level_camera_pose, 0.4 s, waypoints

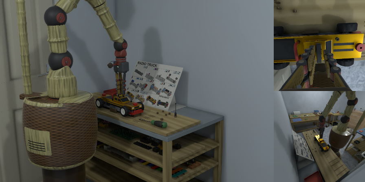R -98 547 2177, 1 100 -1, 67 -1 -75, 20. Camera 697, 0 25 97, 100 1 0
R475637794501600499567499425020

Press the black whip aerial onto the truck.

R492631787500600499567499426024
